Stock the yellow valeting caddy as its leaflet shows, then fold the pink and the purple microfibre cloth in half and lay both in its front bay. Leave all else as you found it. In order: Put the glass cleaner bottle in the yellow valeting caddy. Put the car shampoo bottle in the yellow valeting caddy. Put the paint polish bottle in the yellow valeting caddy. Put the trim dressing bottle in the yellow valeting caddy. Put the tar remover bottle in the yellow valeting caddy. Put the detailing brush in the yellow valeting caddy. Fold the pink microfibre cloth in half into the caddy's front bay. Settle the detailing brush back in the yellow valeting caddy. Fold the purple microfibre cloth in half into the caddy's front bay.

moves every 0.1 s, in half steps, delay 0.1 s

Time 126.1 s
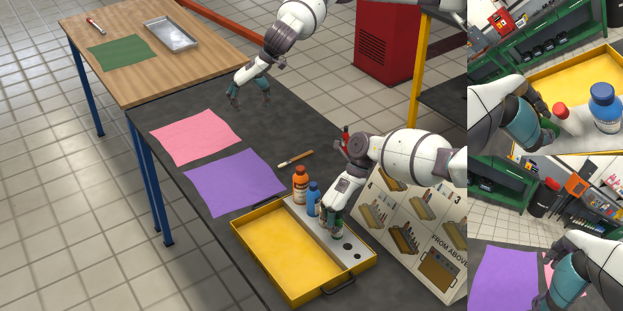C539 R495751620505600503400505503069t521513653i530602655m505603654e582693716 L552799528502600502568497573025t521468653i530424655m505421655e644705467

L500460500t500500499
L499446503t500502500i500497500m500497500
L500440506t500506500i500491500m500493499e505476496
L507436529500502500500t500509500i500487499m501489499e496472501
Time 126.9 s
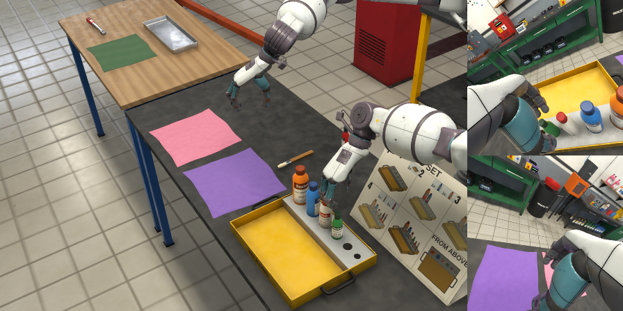C539 R496751620505600503400505503069t521513653i530602655m505603654e582693716 L555778541502600504571496571054t521480653i530406655m506406654e639697469

L522488602501510497500i500498500m500498500e441494540
L522492602501512497500t500499500e439498545
L524496602502514499500e441498546
L526502601502516499500e442502548
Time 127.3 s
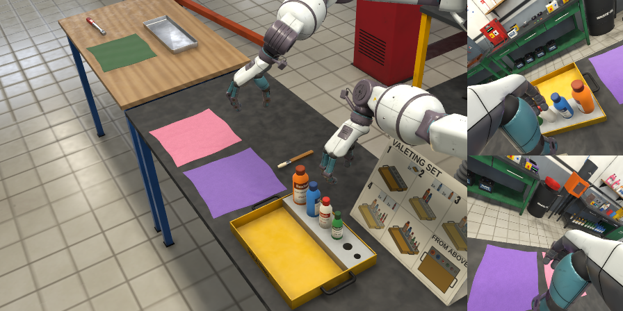C539 R496751620505600503400505503069t521513653i530602655m505603654e582693716 L560775566503600504577495563058t521481653i530403655m506403654e626696479

L526504601502518499500e441504552
L524506602500518500500e439504559
L525508603500518500500e438506564
L525508603500520500500e440508568
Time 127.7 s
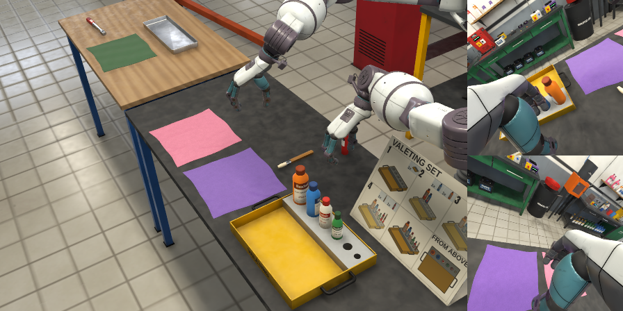C539 R496751620505600503400505503069t521513653i530602655m505603654e582693716 L564776585503600503584496554058t521481653i530403655m506403654e613697491

L526512601498520501500e441510571
L525514599499518503500e443512577
L524512602501518502500e446512582
L526516601501516502500e448516588
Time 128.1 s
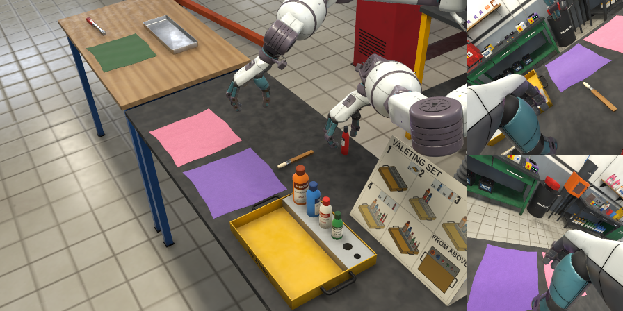C539 R495751620505600503400505503069t521513653i530602655m505603654e582693716 L569779608502600502591497542058t521481653i530403655m506403654e600699509

L527518598499514503500e451518591
L527520598499512503500e456520594
L526522595501512502500e462522592
L519520574501508502500e473518574
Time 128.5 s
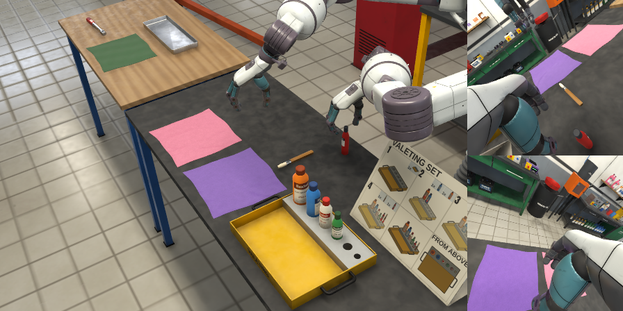C539 R495751620505600503400505503069t521513653i530602655m505603654e582693716 L575783629501600500595499532058t521481653i530403655m506403654e590703529

L513520548500506500500
L507508523
L504504505
hold
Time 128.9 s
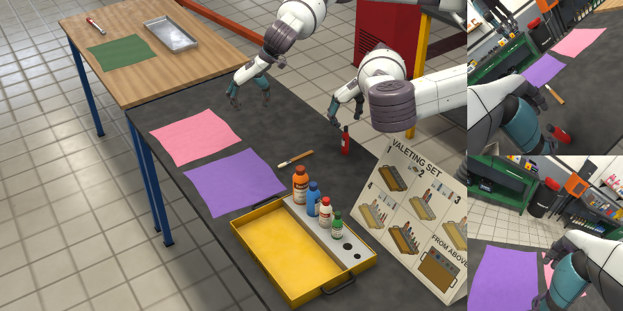C539 R496751620505600503400505503069t521513653i530602655m505603654e582693716 L577786638500600500596500528058t521481653i530403655m506403654e587705536

hold
L499522498t500498500i500502500m500501500
L499546496t500495500i500505500m500505500
L501562496e501534504
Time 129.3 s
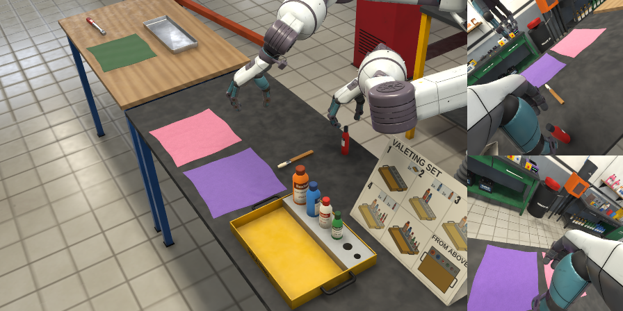C539 R496751620505600503400505503069t521513653i530602655m505603654e582693716 L577789638500600500596500528057t521480653i530404655m506403654e588709536

L501564497501500502500t500496500i500505500m500505500e501534508
L502556499t500496500i500505500m500505500e502530508
L501540502i500505500m500505500
L500518500t500497500i500505500m500505500
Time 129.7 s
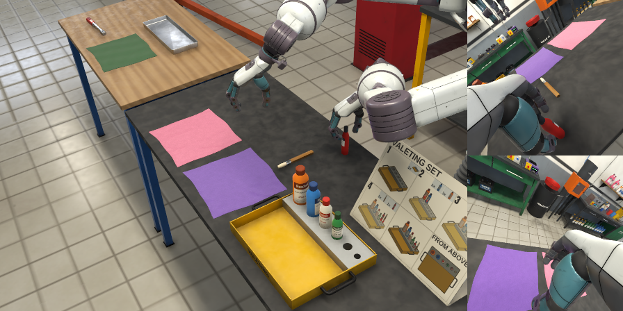C539 R495751620505600503400505503069t521513653i530602655m505603654e582693716 L577802638500600500596500528045t521475653i530410655m506410654e588715537

L502508499t500496500i500505500m500505500
Li500505500m500505500
Lt500496500i500505500m500505500
Lt500496500i500505500m500505500
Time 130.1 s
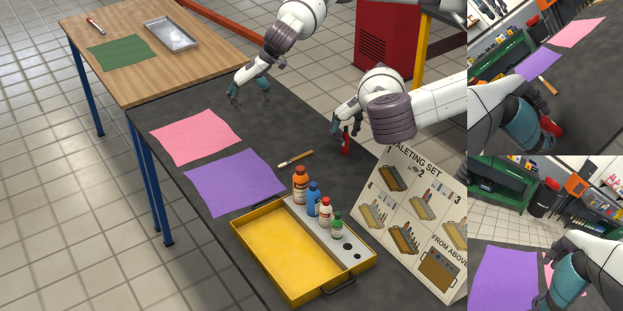C539 R496751620505600503400505503069t521513653i530602655m505603654e582693716 L577803638500600500596500528033t521471653i530417655m506417654e588716537

Lt500496500i500505500m500505500
Lt500496500i500505500m500505500
Lt500496500i500505500m500505500
Lt500496500i500506500m500505500
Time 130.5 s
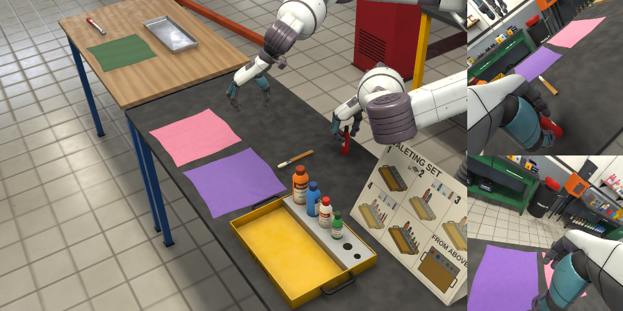C539 R496751620505600503400505503069t521513653i530602655m505603654e582693716 L577803638500600500596500528023t522466653i530423655m506423654e588716537

Lt500495500i500506500m500505500
Lt499500500i500503500m500502500
L500496500t501489497i500506497m500502498
L499480498t502477493i499513495m500506497
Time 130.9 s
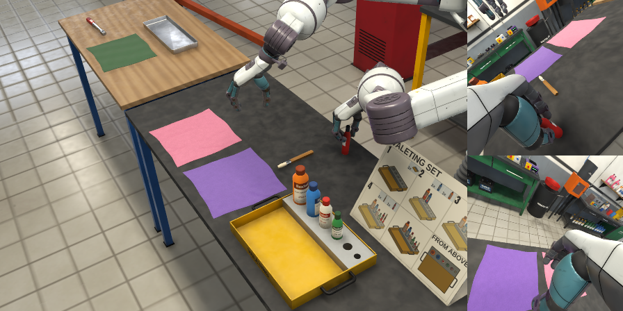C539 R496751620505600503400505503069t521513653i530602655m505603654e582693716 L577803638500600500596500528018t521465653i530427655m506426655e588715537

L499462492t503469489i499518492m501509496
L499450465497498499500e506462465
L498450434495496497500i499520492m501511495e517452440
L492452410494496495500e528452418
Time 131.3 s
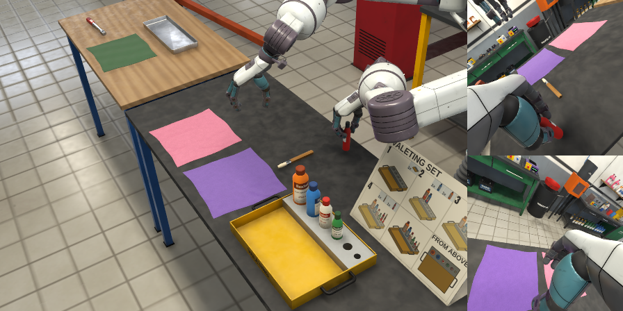C539 R495751621505600503400505503069t521513653i530602655m505603654e582693716 L577795633500600499596500529015t521462652i530427654m506426654e590709529

L491456400494496495500e537456406
L492464396494496495500e543462404
L490466396494496495500e550462406
L488468397492494496500e554462412
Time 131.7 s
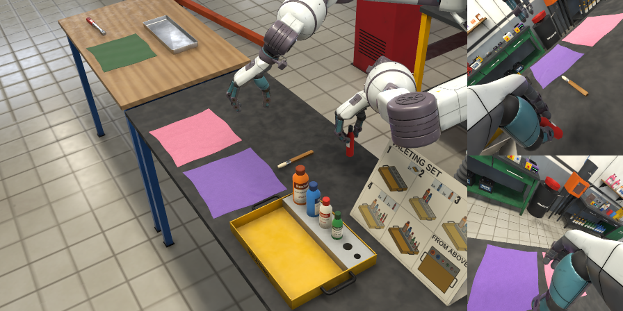C539 R496751620505600503400505503069t521513653i530602655m505603654e582693716 L576786611503600496595498532015t521462652i529427654m506426654e600700509

L488470397492494494500e557466417
L488472397492492494500e559470422
L486474395491490492500e561472428
L483476394489490493500e561474434
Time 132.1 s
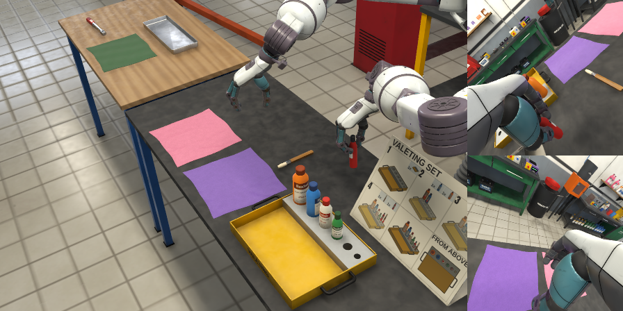C539 R496751620505600503400505503069t521513653i530602655m505603654e582693716 L574779588507599491593496537015t521462652i529427654m506426654e613693491

L481478395487490494500e559478441
L481482395487486494500e555484449
L479482395489484493500e552484454
L479486395489484493500e550488459
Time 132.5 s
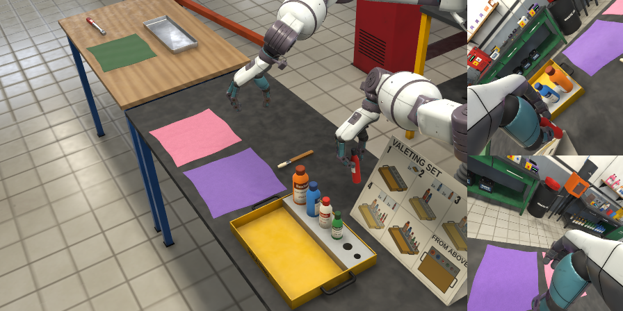C539 R496751620505600503400504503069t521513653i530602655m505603654e582693716 L570774561515598484588494547015t521462652i529427654m506426654e626689479

L479490393490482495500e550494461
L474492393494480500500e553498462
L474500393497478503500e557506461
L477512394503478510500e564516458
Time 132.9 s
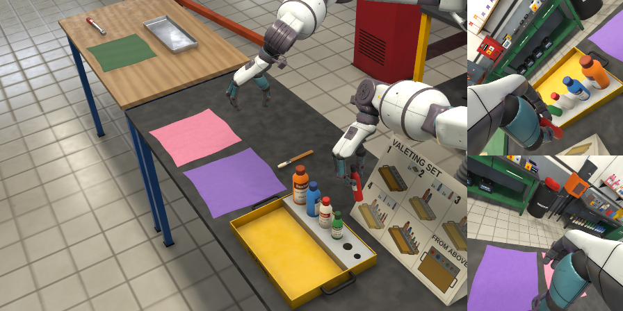C539 R495751620505600503400505503069t521513653i530602655m505603654e582694716 L566773541519597483581495558015t521462652i529427654m506426654e638689470

L473522397509478516500e574520455
L477546409515482520500e573532460
L481564426516484524500e565538467
L489566457516488522500e547534477
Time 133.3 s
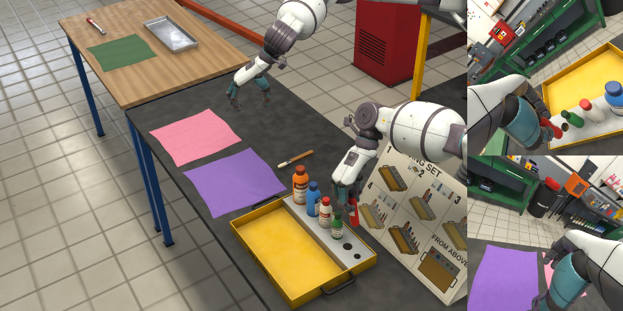C539 R496751620505600503400505503069t521513653i530602655m505603654e582693716 L561780520510599493572498570015t521462652i529427654m506426654e653695462

L496556482512494517500e526526490
L499532498
L501510504501500504500
hold
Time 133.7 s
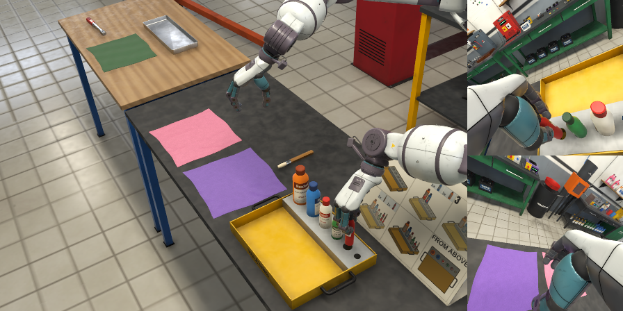C539 R495751620505600503400505503069t521513653i530602655m505603654e582693716 L559790516500600500569500573015t521462652i529427654m506426654e657698461

hold
hold
hold
L497510497
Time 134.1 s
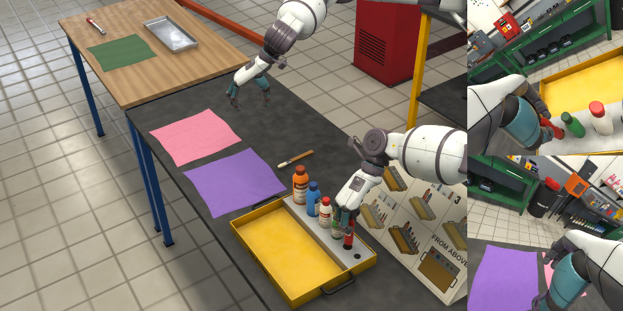C539 R496751620505600503400505503069t521513653i530602655m505603654e582693716 L559790517500600500569500573015t521462652i529427654m506426654e657698460

L494518495
L495522497
L497522499
L500526500
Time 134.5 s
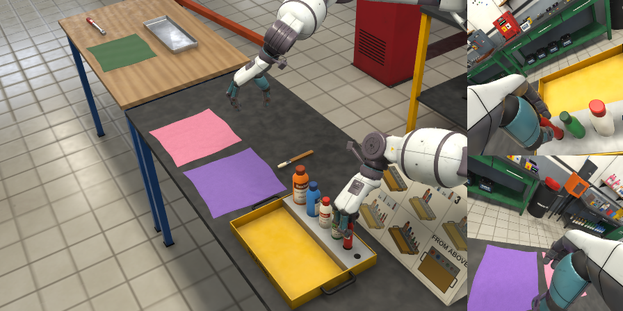C539 R496751620505600503400505503069t521513653i530602655m505603654e582693716 L558794516500600500569500573015t521462652i529427654m506426654e656700461

L501532502
L503536501
L500532500
L500518500
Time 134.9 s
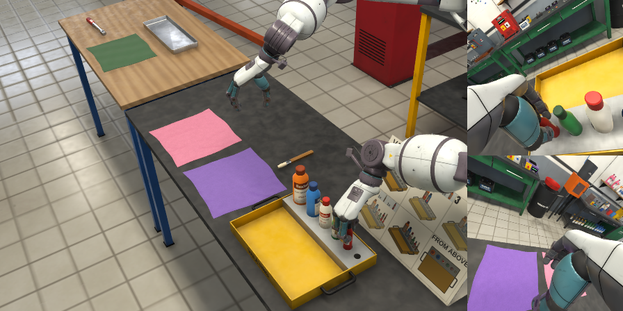C539 R496751620505600503400505503069t521513653i530602655m505603654e582693716 L559802516500600500569500573015t521462652i529427654m506426654e654703462

L500506500
hold
hold
R488494502503500501500 L500500500t503479494i500515495m500509497
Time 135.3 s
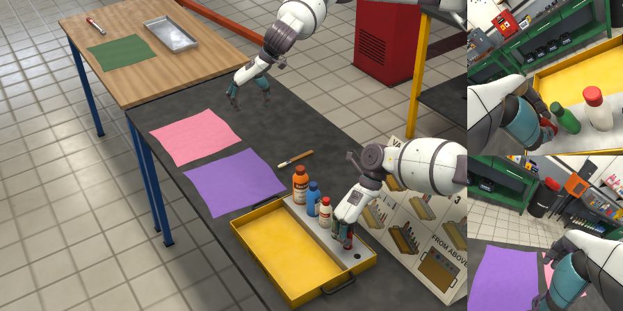C539 R496751620505600503400505503069t521513653i530602655m505603654e582693716 L559802516500600500569500573015t521462652i529427654m506426654e654703462

R476486503506502505500 L500498500t501493499i500505499m500503499
R473484502508502504500 Lt500501500i499500500m500499500
R478486503508502504500 L499494498i499499500
R486490502 L499478498t500500499e504488499
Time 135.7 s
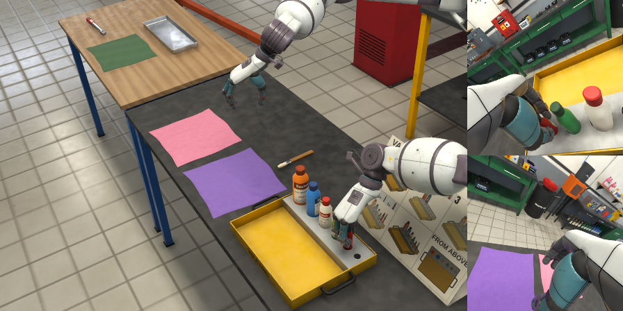C539 R491749621503600507400502504069t521513653i530602655m505603654e581691712 L559802516500600500569500573018t521464653i529426655m505425655e654703462

L500460500t500500499i500499499m500499499e509482495
L499446504500502500500t500502499i500497499m500497499e511480494
L499438511497506499500t500506500i500490499m500491500e509480495
L496426533496514499500t500510500i501487500m501488500e497476503
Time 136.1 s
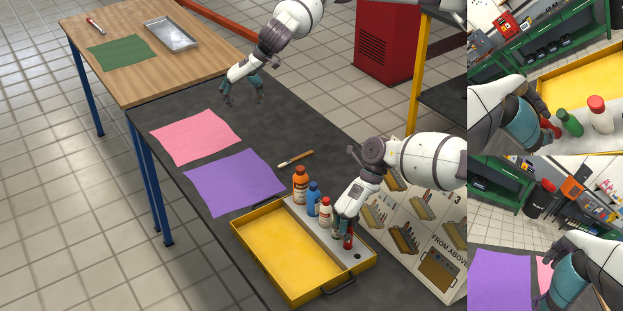C539 R490748621502600508400502505069t521513653i530602655m505603654e581691712 L559793516500600500570500572022t521466652i529424654m505422654e656699461

L492424555496522499500t500510501i501488501m500489501e484474509
L490432568494530500500t500505501
L491444572494534500500
L489452571498536501500m500499500
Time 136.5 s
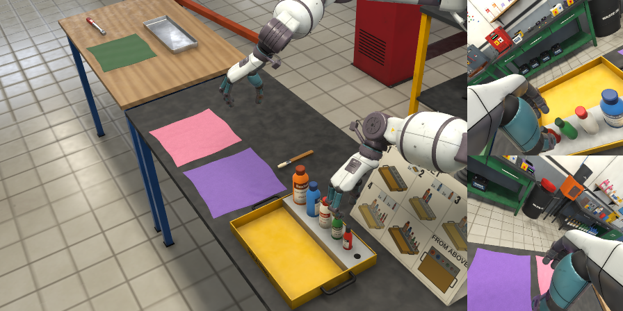C539 R490748621502600508400501505069t521513653i530602655m505603654e581691712 L557778528499600495582503558045t521475653i530410655m506410655e653694462

L488458569501536504500e489482506
L486464569504536505500e486482509
L483466573506534506500e484488509
L481476565506526506500e480494510
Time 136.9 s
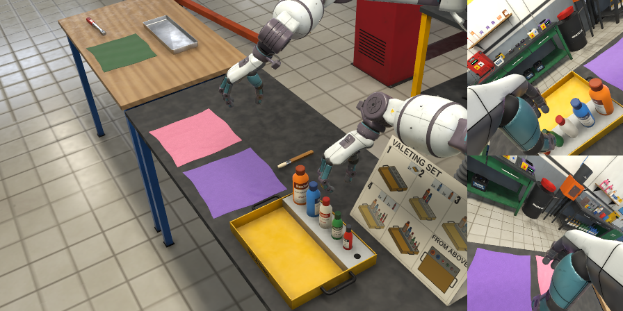C539 R490748621502600508400501505069t521513653i530602655m505603654e581691712 L554768544495600496594506534045t521475653i530410655m506410655e649690465

L482488550506516505500e480496510
L488496527505508503500
hold
hold
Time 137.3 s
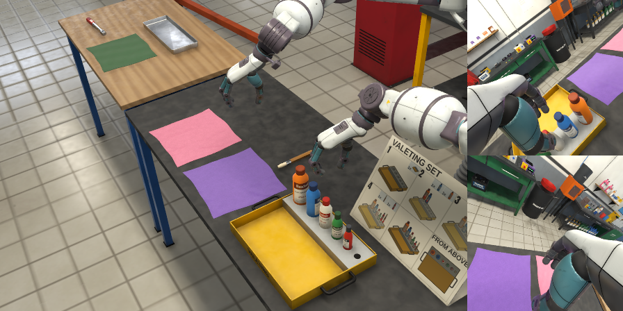C539 R490748622502600508400501505069t521513653i530602655m505603654e581691712 L550766553492600499597508524045t521475653i530410655m506410655e646690466

hold
hold
hold
hold
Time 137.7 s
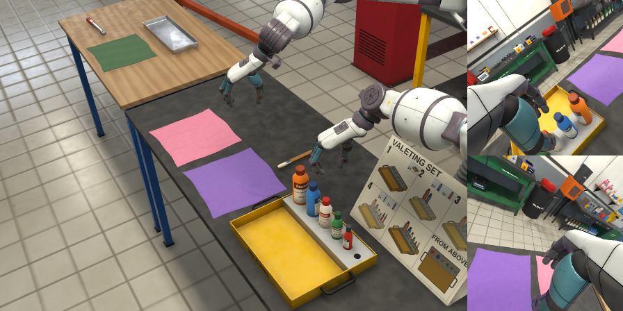C539 R490748621502600508400501505069t521513653i530602655m505603654e581691712 L551766553492600500597508524045t521475653i530410655m506410655e646690466

hold
L500500500
hold
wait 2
Lt500501500i499498500m500501500
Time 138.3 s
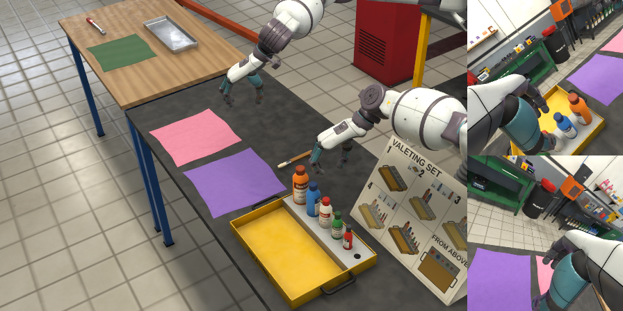C539 R490748621502600508400501505069t521513653i530602655m505603654e581691712 L550766553492600500597508524045t521475653i530410655m506410655e646690466

Lt500509502i498488502m500512493
Lt500523502i495474502m501530472
Lt500531500i493471499m502531454
Lt501526498i494474496m504522451
Lt500518497i496485496m502508471
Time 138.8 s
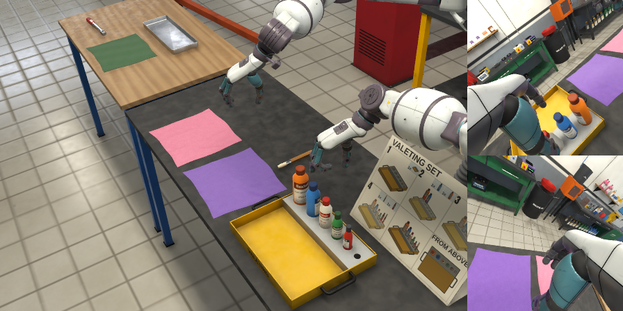C539 R490748621502600508400501505069t521513653i530602655m505603654e581691712 L550766553492600500597508524074t521505654i523378655m508444609e646690466

Lm500501486
Lt500504499m500500494
hold
L493504511499502498500t500494501i500503501
